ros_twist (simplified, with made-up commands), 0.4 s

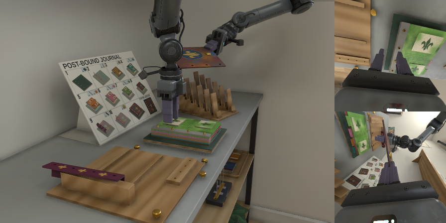R 435 -172 1105, 13 97 -23, -27 25 93, 3. L 447 166 924, 0 0 -100, 0 -100 0, 36. Base. Camera 87 997 1220, 39 -87 -29, -91 -41 -1

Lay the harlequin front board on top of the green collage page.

right_twist: {linear: {x: -0.067, y: 0.208, z: -0.157}, angular: {x: 0.46, y: 0.33, z: -0.62}}
right_gripper: {position: 0.000}
left_twist: {linear: {x: -0.129, y: 0.128, z: 0.055}, angular: {x: 0.00, y: -0.02, z: 0.00}}
left_gripper: {position: 0.036}
cmd_vel: {linear: {x: 0.000, y: 0.000}, angular: {z: 0.000}}
